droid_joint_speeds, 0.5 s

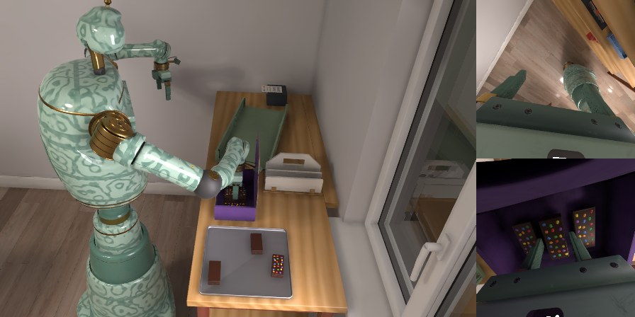R joints 62 24 -80 81 93 -99 107, 474 -117 47, 0 0 -100, -34 -94 0, 50. L joints -35 77 39 121 121 -118 72, 303 469 219, 0 0 -100, 17 -98 0, 110. Torso joints 436. Base. Camera 46 -1289 1129, 28 76 -59, 95 -32 4

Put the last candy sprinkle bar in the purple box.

[0.15, 0.41, 0.05, 0.53, 0.31, -0.25, -0.19, 0.55, 0.00, 0.00, 0.00, 0.00, 0.00, 0.00, 0.00, 0.00, 0.000, 0.000, 0.000, 0.000]
